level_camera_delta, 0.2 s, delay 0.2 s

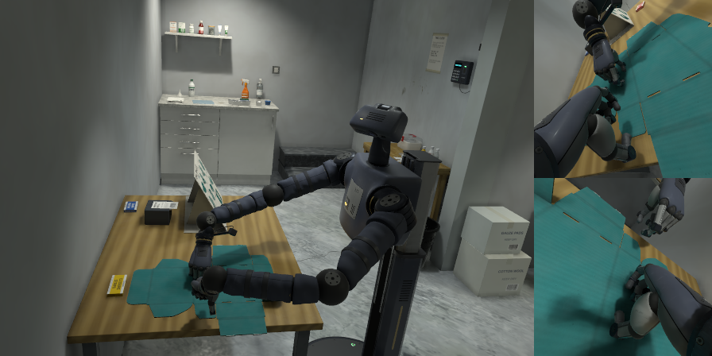R -159 862 1244, -1 100 -2, 0 -2 -100, 27, tips 17 18 106, 16 76 107, 6 43 75, -10 40 66, -21 39 60. L -120 818 1067, -4 99 13, 34 13 -93, 28, tips 16 -17 107, 16 -76 107, 6 -43 75, -10 -40 66, -21 -39 60. Base. Camera 861, 3 34 94, 100 -8 0

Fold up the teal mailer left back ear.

R500508501500500500501t500499500i500500500m500500500r499500500l500500500 L487506497499500500499t500500500i500500500m500500501r500500500l500499500 B500500500
